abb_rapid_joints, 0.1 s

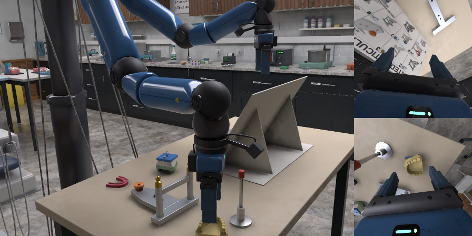R joints 50 28 64 0 -93 139, 418 -616 87, 0 -1 -100, -15 -99 1, 82. L joints -25 49 66 0 -115 25, 624 -39 301, 0 0 -100, 0 100 0, 94. Torso joints 830. Base. Camera 395 -1234 439, -7 97 -25, 100 6 -4
T_ROB_R: MoveAbsJ [49.7,28.3,64.4,-0.3,-92.6,138.9], vmax, fine, tool0;
T_ROB_R: g_MoveTo 82.1;
T_ROB_L: MoveAbsJ [-25.1,48.8,66.2,0.0,-115.0,25.0], vmax, fine, tool0;
T_ROB_L: g_MoveTo 94.0;
Set_torso [830.5];
Set_base [0.0,0.0,0.0];

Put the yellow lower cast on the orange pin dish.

T_ROB_R: MoveAbsJ [49.7,29.4,58.2,-0.3,-87.5,138.9], vmax, fine, tool0;
T_ROB_L: MoveAbsJ [-25.1,48.9,66.1,0.0,-115.0,25.1], vmax, fine, tool0;
Set_base [-0.1,0.1,0.0];
